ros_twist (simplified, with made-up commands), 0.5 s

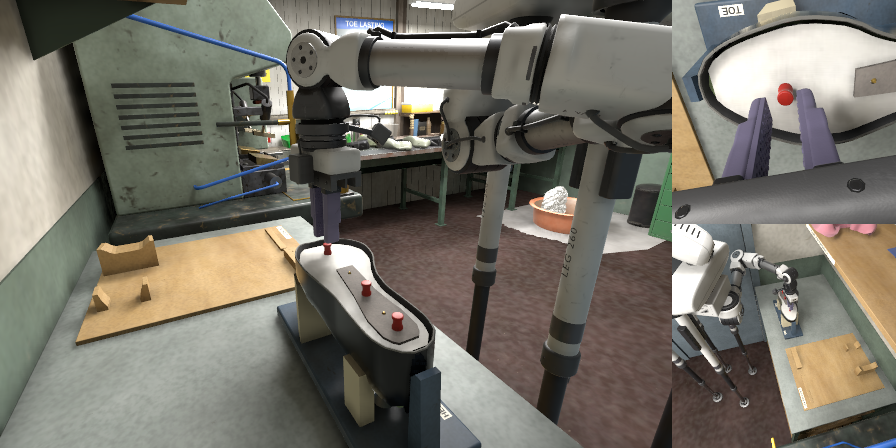R 530 182 187, 1 0 -100, -50 87 0, 20. Base. Camera 527 656 366, -3 -94 -34, -100 4 -3

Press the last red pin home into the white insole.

twist: {linear: {x: -0.045, y: -0.027, z: 0.171}, angular: {x: 0.30, y: -0.47, z: 0.00}}
gripper: {position: 0.060}
cmd_vel: {linear: {x: 0.000, y: 0.000}, angular: {z: 0.000}}
